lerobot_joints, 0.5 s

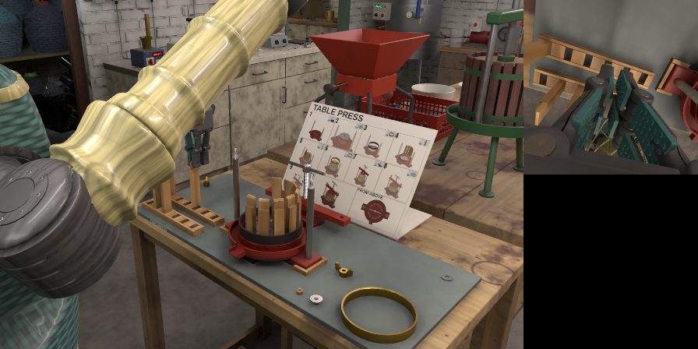R joints 121 6 52 92 -54 -60 75, 733 129 174, 0 0 -100, -17 -99 0, 7. Torso joints 631. Base. Camera -211 -692 652, 77 50 -39, 55 -84 0
{"j1.pos": 121.3, "j2.pos": 5.7, "j3.pos": 51.6, "j4.pos": 91.6, "j5.pos": -54.3, "j6.pos": -59.5, "j7.pos": 74.7, "grip.pos": 6, "t1.pos": 631.3, "forward.pos": 0.0, "left.pos": 0.0, "turn_left.pos": 0.0}

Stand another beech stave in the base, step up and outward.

{"j1.pos": 125.5, "j2.pos": 14.9, "j3.pos": 56.0, "j4.pos": 100.6, "j5.pos": -57.0, "j6.pos": -64.6, "j7.pos": 57.2, "grip.pos": 0, "t1.pos": 632.3, "forward.pos": -0.1, "left.pos": 0.0, "turn_left.pos": 0.0}
